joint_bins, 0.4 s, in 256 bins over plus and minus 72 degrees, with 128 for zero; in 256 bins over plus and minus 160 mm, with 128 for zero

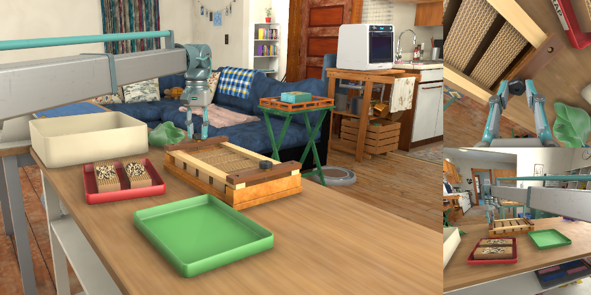R joints -30 93 263 263 0 -93 167, 905 490 902, 0 0 -100, -68 74 0, 30. Torso joints 591. Camera 332 -503 1179, 53 80 -27, 83 -55 0

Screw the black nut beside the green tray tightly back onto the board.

128 128 128 128 128 128 120 122 128
